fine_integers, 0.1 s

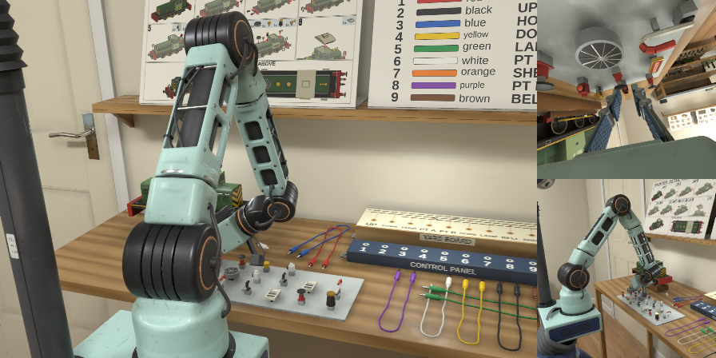R 409 220 841, 0 82 -57, -100 0 1, 25. Base. Camera -542 -390 1376, 88 37 -31, 37 -93 -5
40890,22041,84061,-16375,16426,8683,2480,0,0,0

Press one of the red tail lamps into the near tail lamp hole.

40930,22021,83999,-16366,16454,8648,2482,-15,9,0
